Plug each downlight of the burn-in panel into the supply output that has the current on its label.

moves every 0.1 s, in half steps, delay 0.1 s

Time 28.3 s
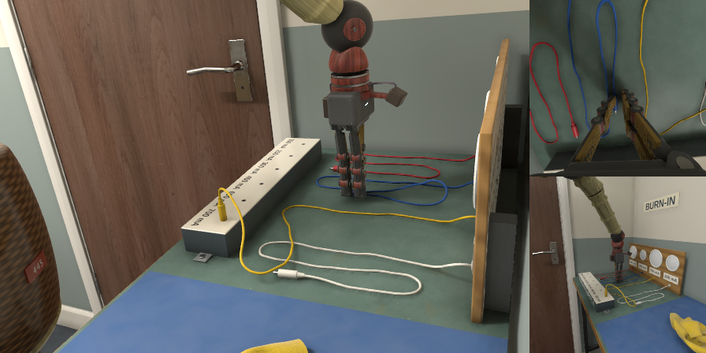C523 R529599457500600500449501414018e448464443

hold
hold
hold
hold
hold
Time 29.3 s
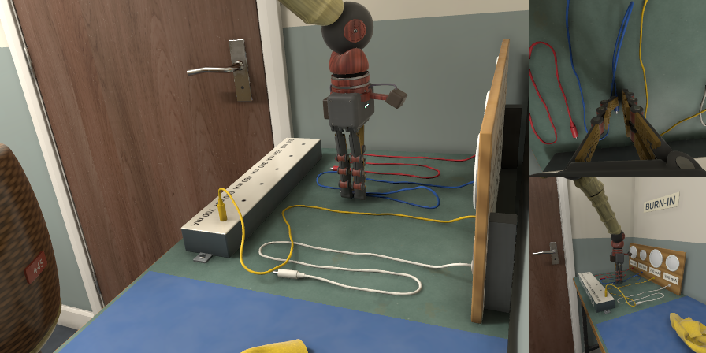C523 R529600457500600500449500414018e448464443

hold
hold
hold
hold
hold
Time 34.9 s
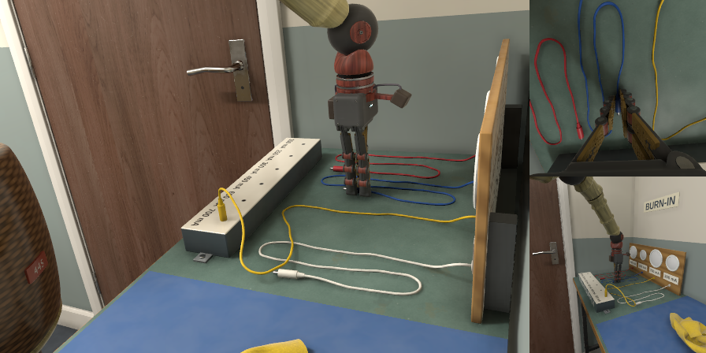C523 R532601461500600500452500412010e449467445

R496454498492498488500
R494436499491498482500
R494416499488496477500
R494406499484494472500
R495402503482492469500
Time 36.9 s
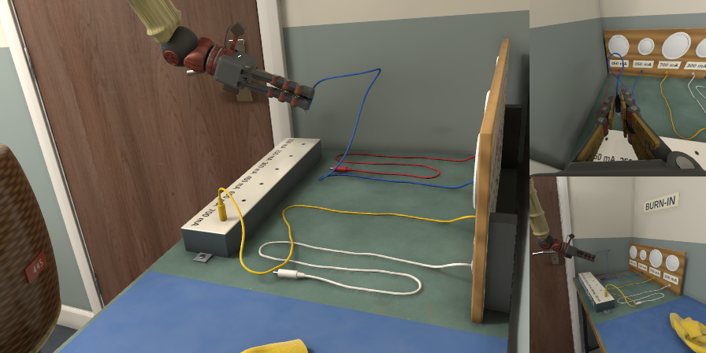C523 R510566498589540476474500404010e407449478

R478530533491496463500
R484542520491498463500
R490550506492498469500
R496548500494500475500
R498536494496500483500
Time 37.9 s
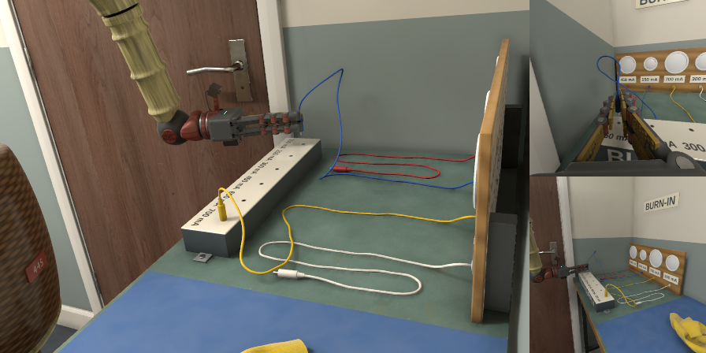C523 R505582507597500477477500403010e411483495

hold
hold
hold
R499500498
R499504498
R499510498
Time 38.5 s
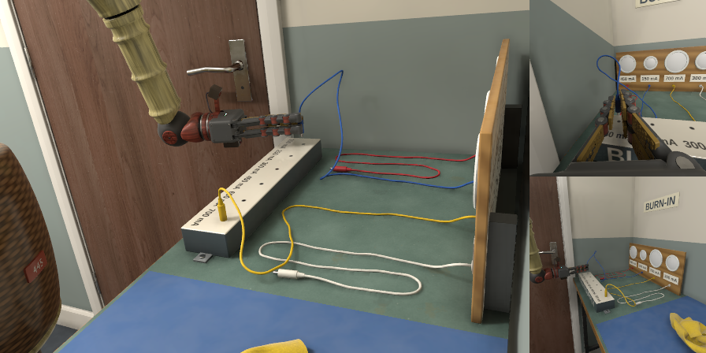C523 R505583507597501477477500403010e412484495

R498512497
R498514497
R498512497
R499510498
R499508498
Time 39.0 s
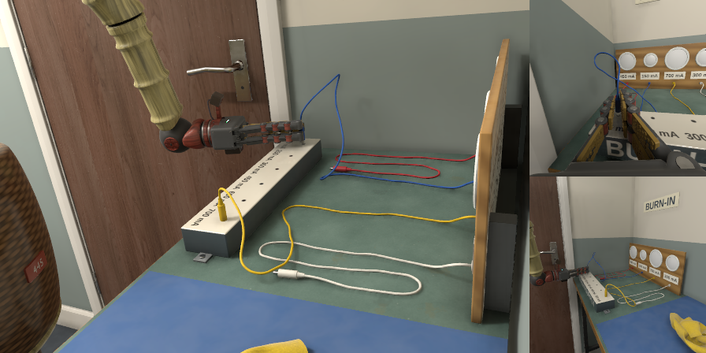C523 R505587507597500477477500403010e412488495

R497508499
R496508498
R497508499
hold
R497506499
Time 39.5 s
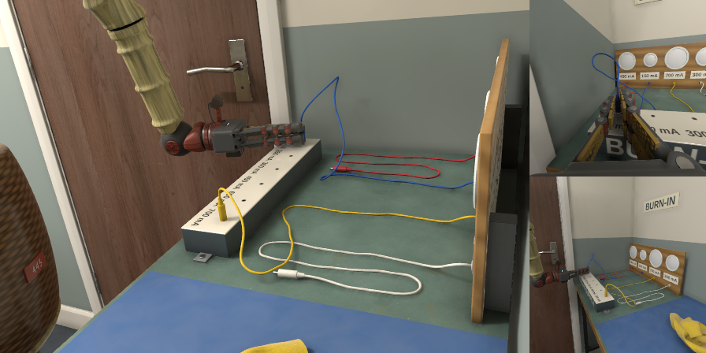C523 R505588506597499477477500403010e413490496

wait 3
R497508499
hold
R497508499
hold
hold
R497512499
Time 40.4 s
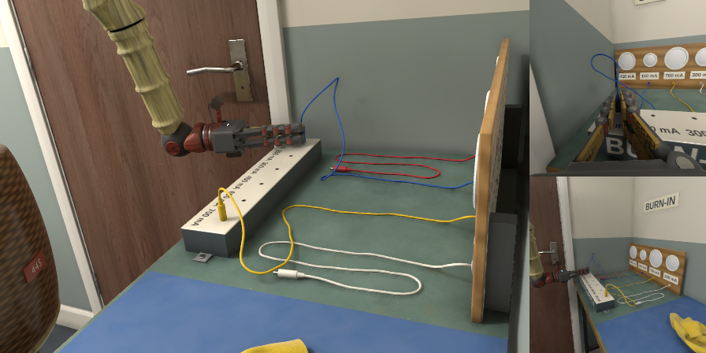C523 R505588507597499476476500403010e413491496

R497516499
R497520499
R497520499
R497514499
hold
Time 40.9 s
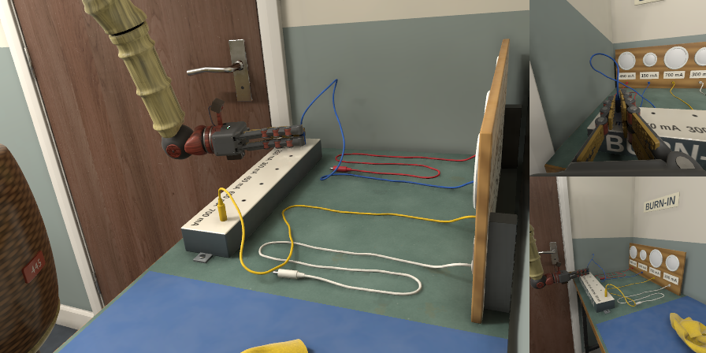C523 R505589507597498476476500403010e413492496

R497510499
R497504499
R497500499
R496496498
R496494498
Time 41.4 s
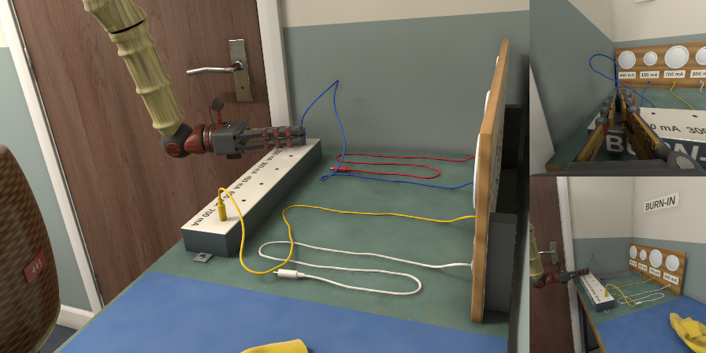C523 R505589507597500476476499403010e413491496

hold
hold
hold
R497492499
hold
hold
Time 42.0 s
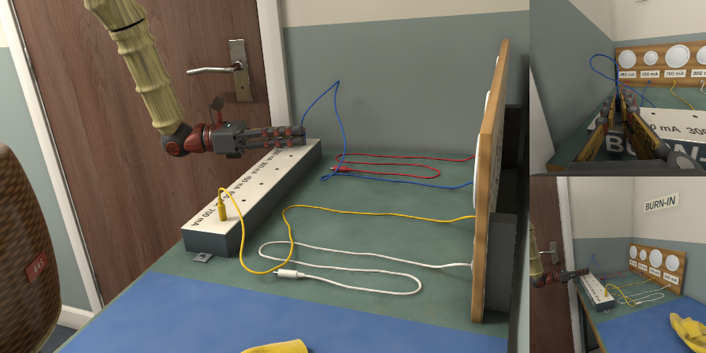C523 R505589506597501477477500403010e413490496

R496494500501500497514
hold
R494496499
hold
hold
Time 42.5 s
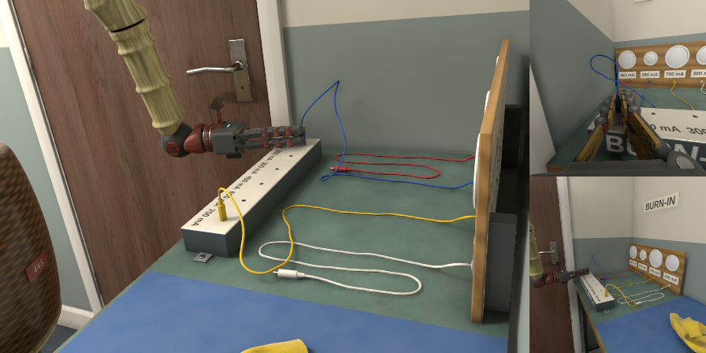C523 R505589507597500477477500403015e413490496

R501498497
hold
hold
hold
R490494499
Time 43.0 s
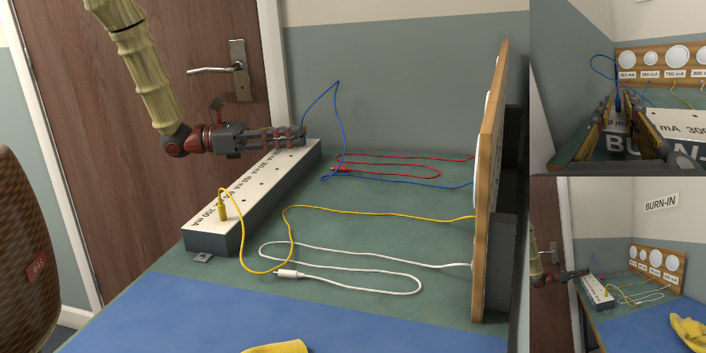C523 R505589507597500477477500403025e413491496

R482490502
R473480506500500504500
R468468506502500511500
R470448505505500518500
R473434503506500525500
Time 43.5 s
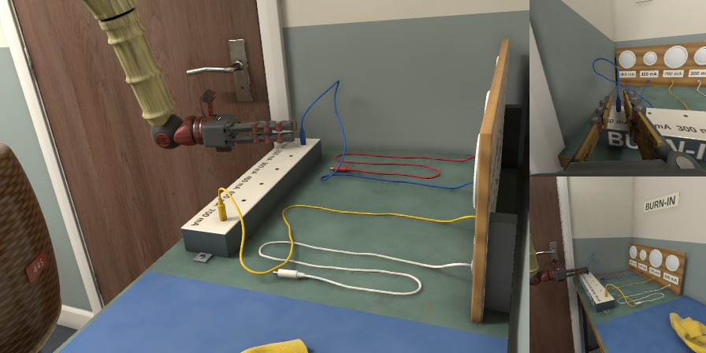C523 R499585508597505477477500403025e409485497

R484422501509502532500
R492422498509502537500
R500426496509502540500
R507440488509504540500
R518454484510508538500
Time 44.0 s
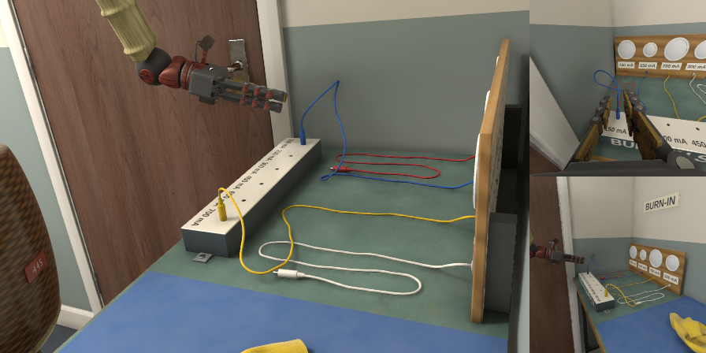C523 R496567508591536478477500403025e400453486

R525466479510508538500
R530474476510508538500
R532476475510510538500
R530482473511510540500
R530484473513510539500
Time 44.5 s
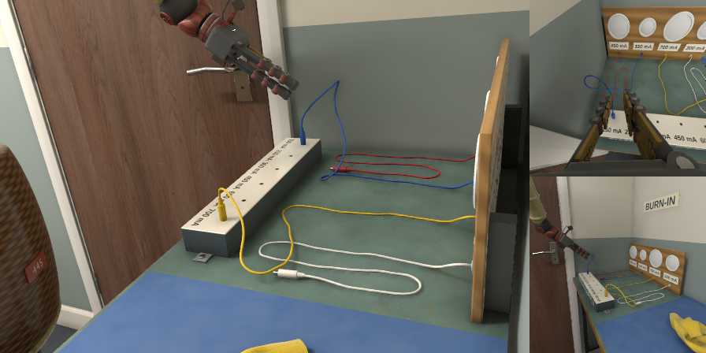C523 R504560503571567477469499405025e401436474

R532486472514510536500
R532488472514508536500
R532492472514508536500
R532496472514508536500
R529506474515508535500
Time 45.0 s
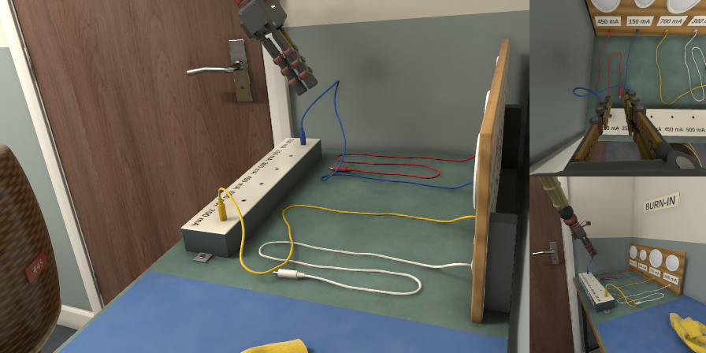C523 R514558497543588482461500408025e411431466

R524514478517506534500
R518534484516504532500
R511554488514504529500
R505578492513502527500
R502586496512500523500
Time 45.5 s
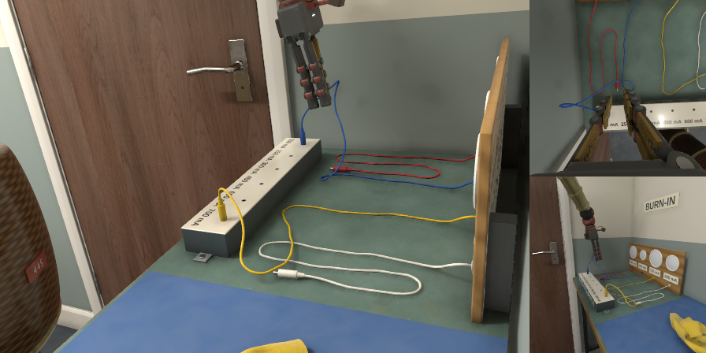C523 R520567492515599493457500410025e426440462

R500582496510500520500
R498568497509500513500
R496546498505500508500
R496526498
R497510499
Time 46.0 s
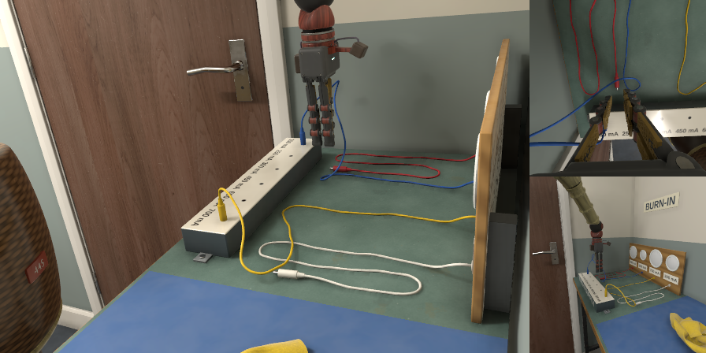C523 R520586492500600499457499410025e438456461

R497504499502500499500
hold
hold
R498496497500500500500
hold
hold
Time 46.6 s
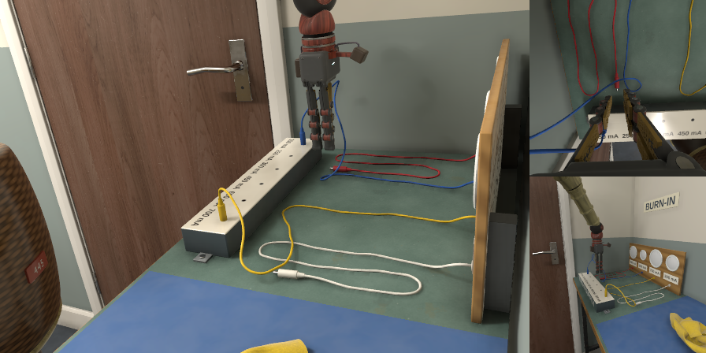C523 R520587492500600500457500410025e439457461

hold
R497512499
R498530501
R498548501
R499552503
R499542498
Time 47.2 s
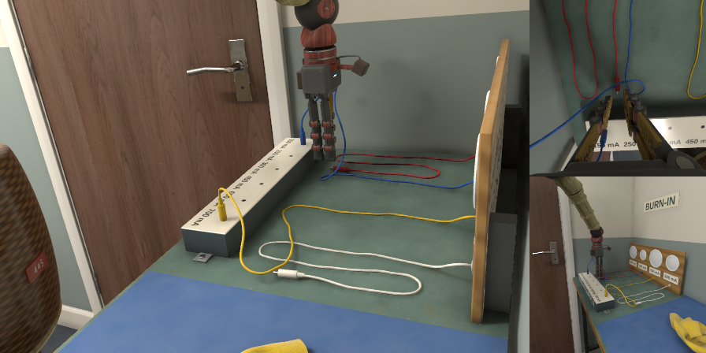C523 R521595492500600500457500410025e441461462

R504526495
R516508488
R524502482
R529498479
R527498483
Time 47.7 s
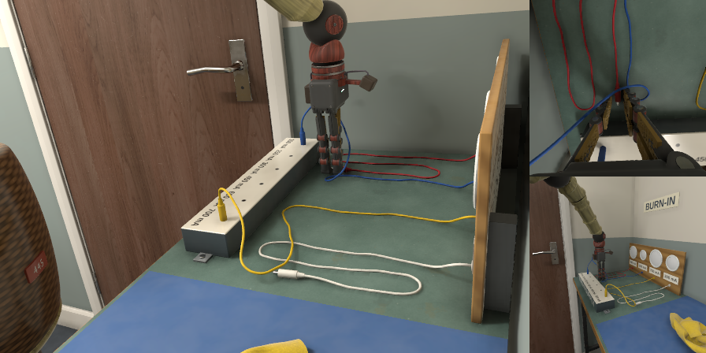C523 R524601490500600500457500410024e444468462

R519498488
R510496494
R503498493
hold
hold
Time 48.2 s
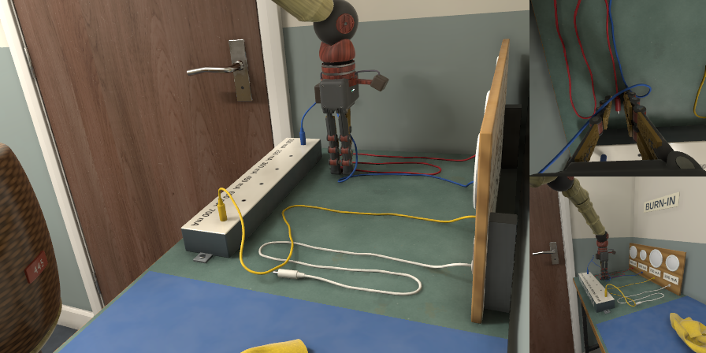C523 R528601488500600500457500410024e446471460

R499498498
hold
hold
hold
R497500499500498500476
hold
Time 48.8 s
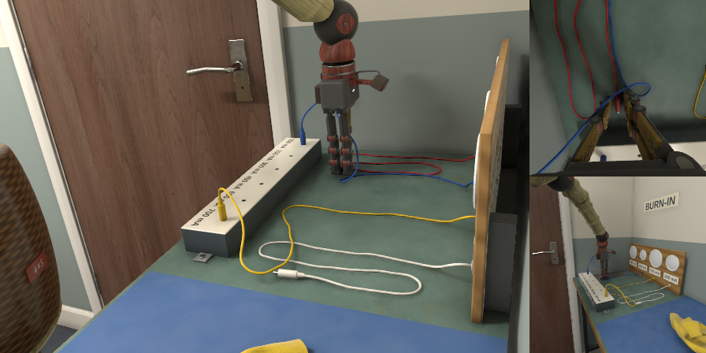C523 R528601488500600500457500410025e446471460

hold
R499500498502500499500
hold
hold
R497496499
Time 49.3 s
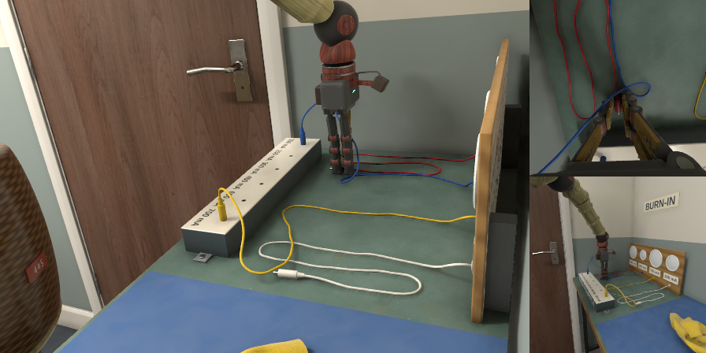C523 R529601488500600500457500410012e446471460

hold
hold
hold
hold
hold
R496486498499500498500
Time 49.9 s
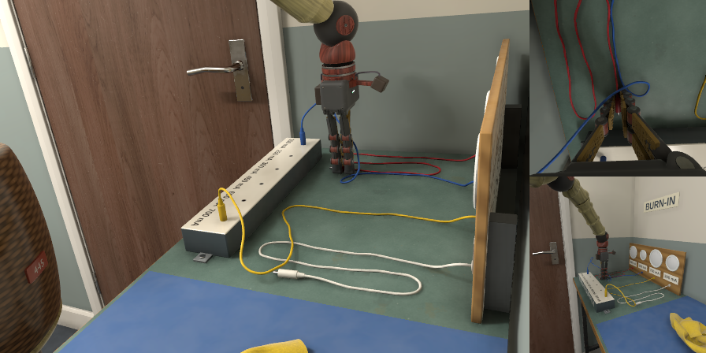C523 R529601488500600500457500410010e446471460

R496474498497500495500
R497454499495500489500
R496436500491500482500
R496416500488500474500
R494404499486500471500
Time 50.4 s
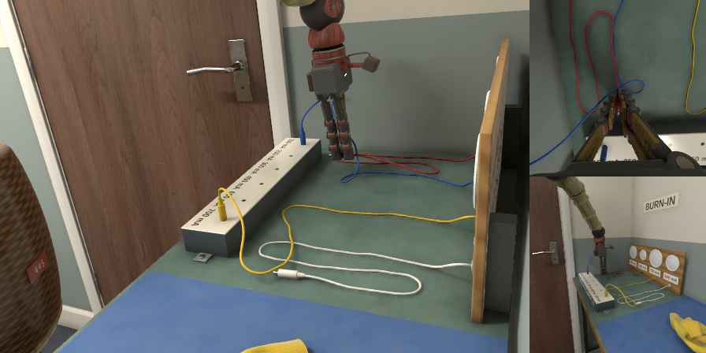C523 R528591489510599495457500410010e441462461

R491400496485500469500
R488406493481502467500
R477426486481502467500
R467444478481500467500
R453466468482500464500
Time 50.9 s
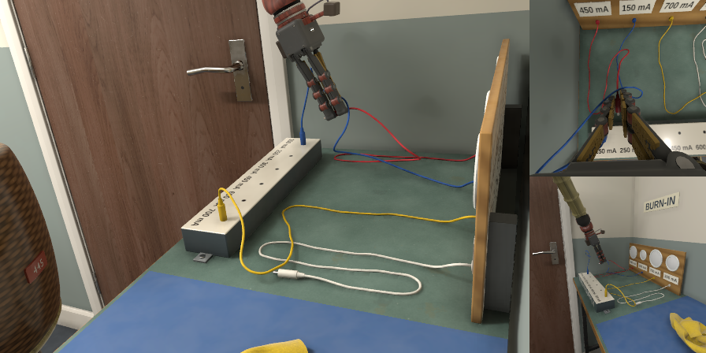C523 R524569487538591482457500410010e425442463

R443480463482500464500
R436492460483500466500
R435494458483502466500
R437496457485502465500
R436496460483500463500
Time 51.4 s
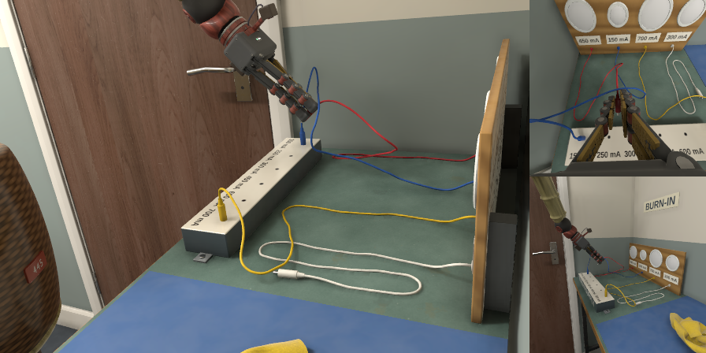C523 R509566477564571469457499410010e409435463

R436496460483500463500
R435496458485500465500
R437496457483502466500
R437498457483502466500
R443506463482502464500
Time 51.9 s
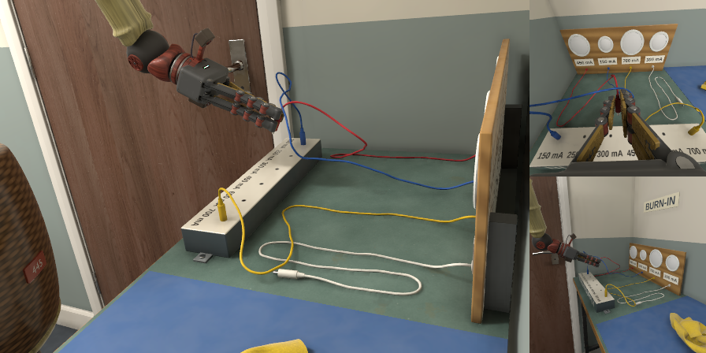C523 R492566466582543461457500410010e400441465

R452518469483500463500
R465534475485500465500
R478546483484502468500
R486550490486502471500
R494548494488500477500
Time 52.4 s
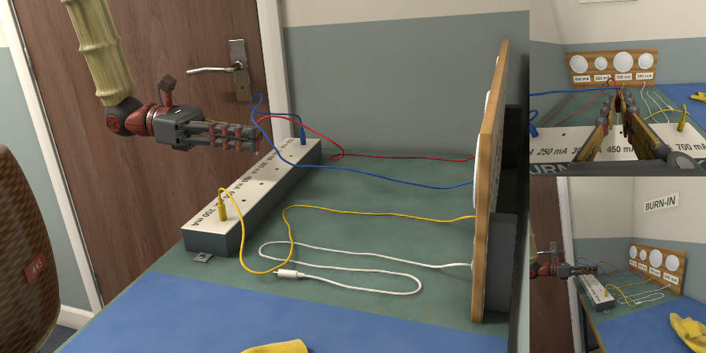C523 R483574460590511457457500410010e405461475

R495536496493500485500
R495524496
R496514498
R498508497500500500500
R499504498
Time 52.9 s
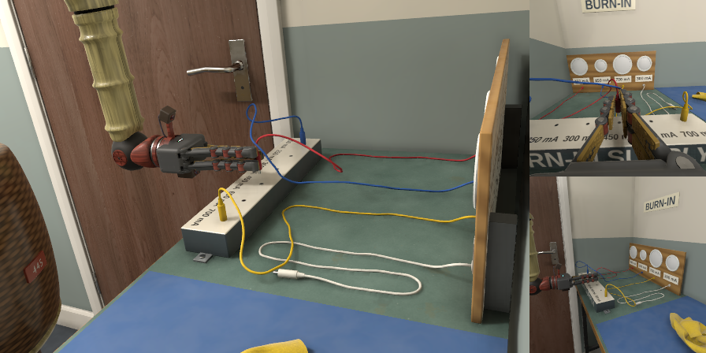C523 R483582460590500457457500410010e410478480

R499502498
hold
hold
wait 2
R499500498
R499506498
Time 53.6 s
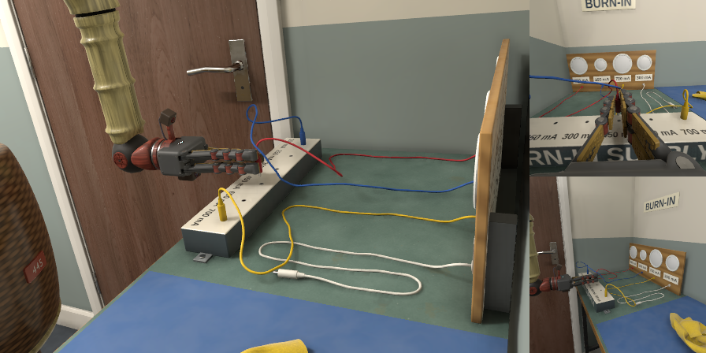C523 R483583460590500457457500410010e410479481

R498510497
R496514498
R496512498
R496510498
R499508498
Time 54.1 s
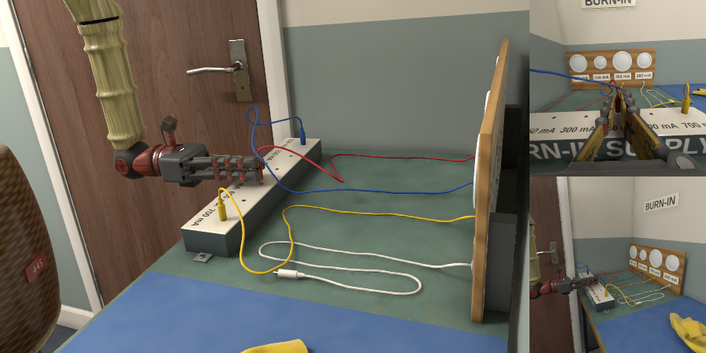C523 R483587460590500457457500410010e411482481

R499506498
R499506498
R497504499
hold
hold
R497506499
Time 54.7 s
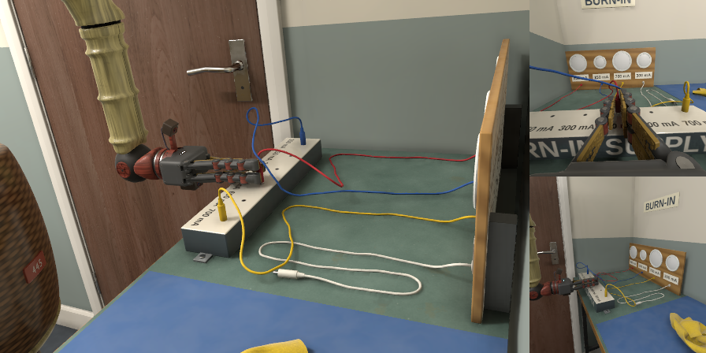C523 R483588460590499457457499410010e412484482

R497512499
R497514499
R497514499
R497510499
hold
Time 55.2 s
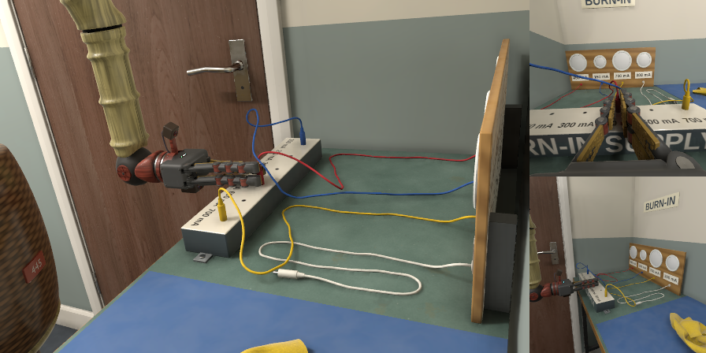C523 R483589460590499457457499410010e412486482

R497506499
R497502499
R497496499
R497492499
hold
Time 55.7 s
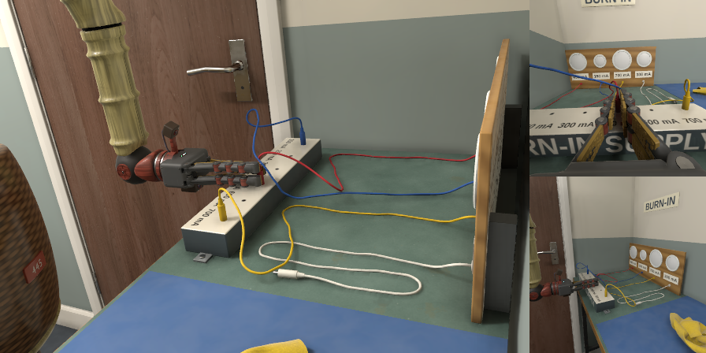C523 R483589460590500457457499410010e412485482

R496492500
hold
hold
R496494500501500497514
hold
